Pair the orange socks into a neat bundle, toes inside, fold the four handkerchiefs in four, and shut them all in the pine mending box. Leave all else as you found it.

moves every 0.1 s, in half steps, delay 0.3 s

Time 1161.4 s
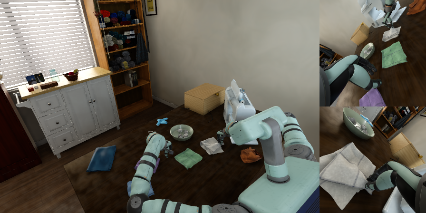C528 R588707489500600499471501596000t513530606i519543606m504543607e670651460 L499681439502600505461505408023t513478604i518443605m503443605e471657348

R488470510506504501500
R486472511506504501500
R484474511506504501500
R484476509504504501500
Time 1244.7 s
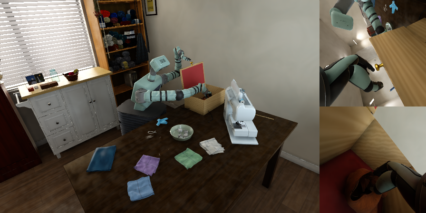C528 R606702645511599506582488556006t510531603i517549604m504551605e525655581 L565611686582536457542511590022t513485604i513437605m505463562e538662750

R498484500502500498500
R498472500503500496500
R498466502503500494500
R500464502503500493500e500482498
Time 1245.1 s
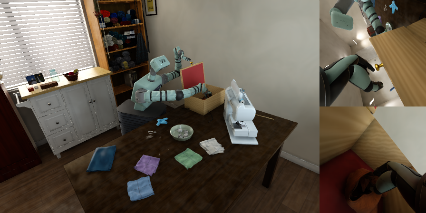C528 R606701645510599507582488556006t510531603i517549604m504551605e525655581 L565611686582536457542511590022t513485604i513437605m505463562e538662750

R502460502505500493500
R501460504505500495500
R503456507506500491500
R504454509508500489500
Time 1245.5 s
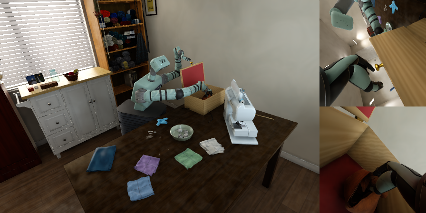C528 R607695645515599509581483556006t510531603i517549604m504551605e526652580 L565611686582536457543511590022t513485604i513437605m505463562e538662750

R508464510508500489500
R510474510509500487500
R510486510509500487500
R510496510506500489500
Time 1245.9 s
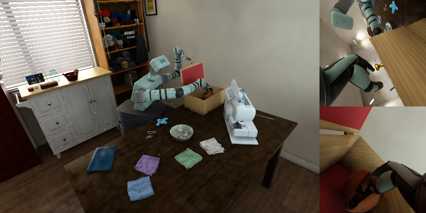C528 R609686647521597514580475555006t510531603i517549604m504551605e525648579 L565611686582536457542511590022t513485604i513437605m505463562e538662750

R510502512506500491500
R508504512505500493500
R503502505i500492497
hold
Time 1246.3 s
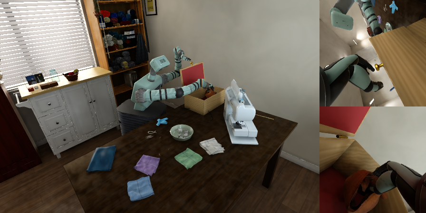C528 R612684650529594519577466553006t510531603i517549604m504551605e526649581 L565611686582537457542511590022t513485604i513437605m505463562e538662750

R494496499500500498500
hold
hold
hold
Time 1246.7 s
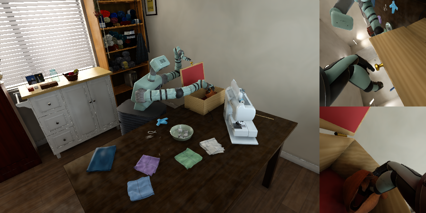C528 R614685651531593521577463553006t510531603i517549605m504551605e525651583 L565611686582536457542511590022t513485604i513437605m505463562e538662750

hold
R496506499
R496516499
R496520499500500502500
